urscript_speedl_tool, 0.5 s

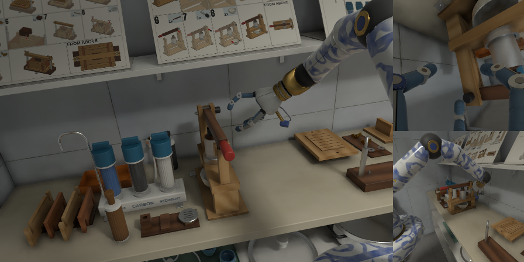R 102 382 869, -78 58 24, -60 -57 -57, 77, tips 0 -46 147, 40 23 147, -40 25 147. Camera 585, -5 43 90, 99 11 0

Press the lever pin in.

speedl(in_tool([0.009, 0.039, -0.123, 0.14, -0.13, -0.05]), a=5)
rq_move(32)
set_thumb([0.000, -0.047, 0.000])
set_index([0.041, 0.025, 0.000])
set_middle([-0.041, 0.019, 0.000])
